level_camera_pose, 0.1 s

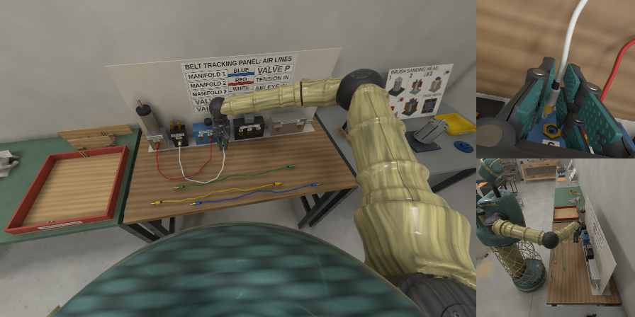R -77 697 616, 0 100 1, -100 0 -9, 13. Base. Head -3 53. Camera 775, 0 80 60, 100 0 0
R481674404500600501400500491013 B500500500 E500500

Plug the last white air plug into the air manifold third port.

R478677407500600501401500485000
